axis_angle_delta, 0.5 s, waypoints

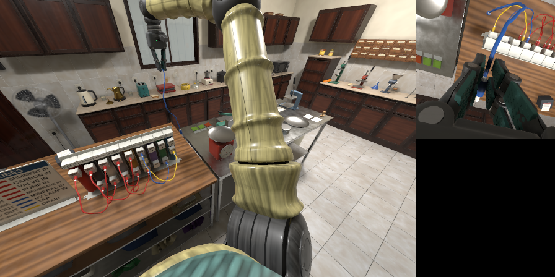R 792 -586 710, 0 0 -100, 37 93 0, 13. Base. Head -54 36. Camera 102 -72 843, 48 -65 -59, -81 -59 0

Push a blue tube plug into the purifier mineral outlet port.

position: 0.0 0.1 0.1; rotation: -0.23 -0.97 -0.01 0.1; gripper: 0.0
base: 0.0 0.0 0.0
head: 7.0 2.2
